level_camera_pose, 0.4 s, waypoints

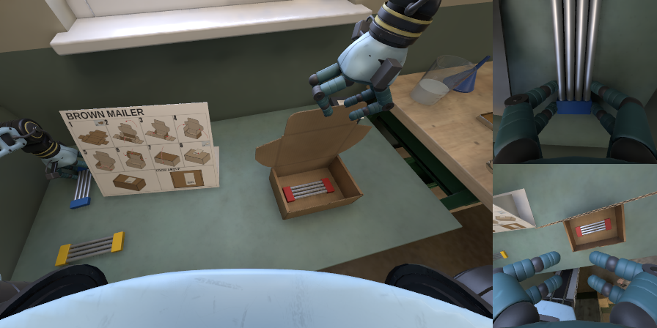R 173 241 273, -14 99 0, 99 14 -4, 33, tips 19 -25 109, 19 25 109, -19 25 109, -19 -25 110. L -604 567 334, -2 100 7, -95 0 -32, 41, tips 19 28 130, 19 -29 130, -19 -33 131, -19 31 131. Base. Head 0 57. Camera 583, 0 84 54, 100 0 0
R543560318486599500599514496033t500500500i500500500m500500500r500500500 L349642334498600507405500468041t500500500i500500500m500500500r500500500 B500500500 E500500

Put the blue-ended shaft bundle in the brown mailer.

Rm500500499 L349640333489594533405500468023t500471488i500544479m500545479r500456478
